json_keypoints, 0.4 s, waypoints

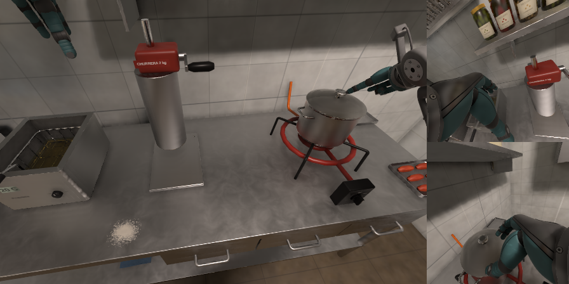R 510 -638 393, 64 0 -76, -3 -100 -3, 70, tips 15 4 124, 24 89 125, 6 89 125, -10 40 66. L 646 56 568, 6 -9 -99, -98 -17 -5, 96, tips 15 12 123, 21 -106 124, 4 -106 125, -13 -107 122. Base. Camera 235 -33 657, 65 -29 -70, -41 -91 0
{"right": {"points": [432.6, -638.3, 484.7, 511.4, -593.5, 394.1, 508.5, -683.2, 391.7], "thumb": [15.1, 4.3, 124.5], "index": [23.5, 89.0, 125.4], "middle": [6.0, 89.0, 125.3], "ring": [-9.9, 40.2, 65.6]}, "left": {"points": [638.5, 67.2, 686.9, 589.1, 46.1, 564.9, 703.2, 66.0, 570.4], "thumb": [15.0, 12.0, 123.1], "index": [21.1, -105.6, 124.2], "middle": [4.0, -106.2, 125.3], "ring": [-12.6, -106.9, 121.5]}, "base": [0.0, 0.0, 0.000]}

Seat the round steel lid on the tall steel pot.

{"done": true}
